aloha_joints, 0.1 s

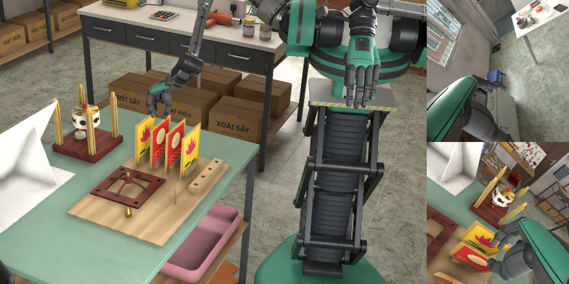R joints 41 128 -82 122 59 -63 126, 139 -636 196, 0 0 -100, -33 -94 0, 23, tips 15 28 124, 24 65 126, 6 66 125, -10 40 66, -22 39 59. L joints 117 8 -88 81 -101 89 -106, 488 -91 483, 0 0 -100, -100 0 0, 96, tips 15 12 123, 21 -106 124, 4 -106 125, -13 -107 122, -28 -104 102. Torso joints 362. Base. Camera 1775 -303 1056, -86 -8 -50, -11 99 3
[2.044, 0.131, -1.527, 1.418, -1.765, 1.558, -1.857, 1.00, 0.015, 0.012, 0.123, 0.021, -0.106, 0.124, 0.004, -0.106, 0.125, -0.013, -0.107, 0.122, -0.028, -0.104, 0.102, 0.724, 2.236, -1.428, 2.128, 1.026, -1.093, 2.202, 0.24, 0.015, 0.028, 0.124, 0.024, 0.065, 0.126, 0.006, 0.066, 0.125, -0.010, 0.040, 0.066, -0.022, 0.039, 0.059, 0.362, 0.000, 0.000, 0.000]

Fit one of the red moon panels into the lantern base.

[2.044, 0.130, -1.527, 1.416, -1.765, 1.558, -1.857, 1.00, 0.015, 0.012, 0.123, 0.021, -0.106, 0.124, 0.004, -0.106, 0.125, -0.013, -0.107, 0.122, -0.028, -0.104, 0.102, 0.723, 2.219, -1.445, 2.127, 1.002, -1.082, 2.232, 0.23, 0.015, 0.028, 0.124, 0.023, 0.065, 0.125, 0.006, 0.066, 0.125, -0.010, 0.040, 0.066, -0.022, 0.039, 0.060, 0.362, 0.000, 0.000, 0.000]
